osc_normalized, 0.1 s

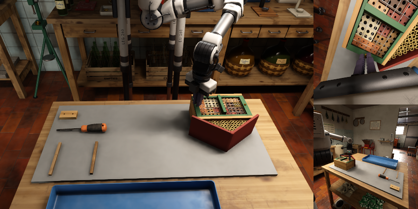R 634 165 133, -3 2 -100, 77 64 0, 8. Base. Camera 1328 -45 754, -74 5 -67, 5 100 2

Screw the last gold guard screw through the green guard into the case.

[-0.001, 0.003, 0.001, -0.007, -0.001, 0.000, 1.00, 0.000, 0.000, 0.000]
